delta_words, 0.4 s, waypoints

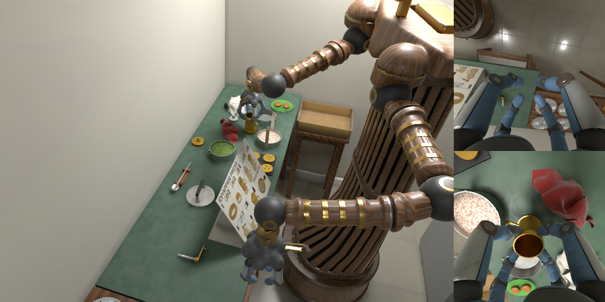R 149 1132 1661, 0 100 0, -21 0 98, 58, tips 0 -37 178, 36 -1 178, 0 41 178, -42 0 178. L 113 942 540, 0 100 0, 59 0 -81, 40, tips 0 30 179, 29 0 179, 0 -30 179, -29 0 179. Base. Camera 1246, 1 65 76, 100 -1 0

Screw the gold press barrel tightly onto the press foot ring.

R left 1 down 4 away 3 cw 48 close 15t500522490i463499479m498464482r538502480 L right 0 close 1i500500500m500500500r500500500 B500500500
